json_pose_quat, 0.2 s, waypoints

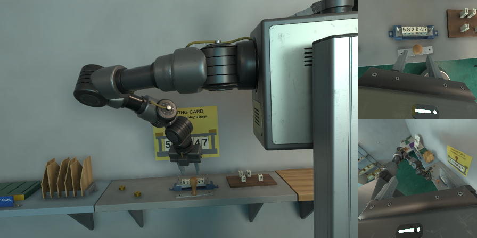R 320 37 589, 7 95 -29, 98 -13 -18, 110. L 404 377 108, 53 -9 -85, -18 -98 0, 48. Base. Camera -656 280 451, 98 12 -13, 11 -99 -7
{"right": {"position": [0.320, 0.037, 0.589], "rotation": [0.444, -0.637, -0.490, -0.396], "gripper": 0.110}, "left": {"position": [0.404, 0.377, 0.108], "rotation": [0.025, 0.957, -0.086, 0.277], "gripper": 0.048}, "base": [0.000, 0.000, 0.000]}

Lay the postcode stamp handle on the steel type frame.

{"left": {"position": [0.408, 0.376, 0.100]}}
